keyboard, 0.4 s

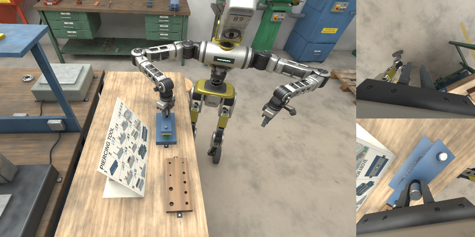R -27 783 769, 0 100 0, 55 0 83, 26. L 518 746 693, 0 100 -1, -72 -1 -69, 23. Base. Camera 921, 4 73 69, 100 -5 0

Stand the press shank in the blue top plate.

R> r1 z15
